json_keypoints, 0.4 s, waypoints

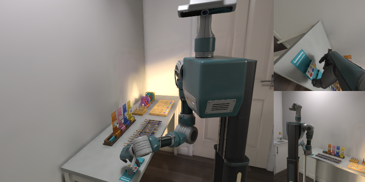R 367 -78 41, -23 -44 -87, 87 -49 2, 39, tips 15 10 125, 15 84 126, 6 43 74, -10 41 66, -21 39 60. Base. Camera 341 670 625, -3 -96 -26, -100 4 -5
{"arm": {"points": [394.9, -24.9, 144.8, 341.6, -63.3, 40.2, 392.7, -92.2, 41.2], "thumb": [15.0, 9.7, 124.6], "index": [14.9, 83.5, 125.8], "middle": [6.5, 43.4, 73.9], "ring": [-9.6, 40.6, 66.4], "little": [-21.0, 39.1, 59.6]}, "base": [0.0, 0.0, 0.000]}

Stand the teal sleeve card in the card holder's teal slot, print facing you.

{"arm": {"points": [397.0, -23.2, 118.7, 342.3, -61.0, 14.6, 393.8, -89.5, 14.5], "thumb": [14.9, 10.4, 124.6], "index": [15.0, 83.7, 125.8], "middle": [6.5, 43.8, 73.5], "ring": [-9.6, 40.7, 66.4], "little": [-20.9, 38.6, 59.7]}}
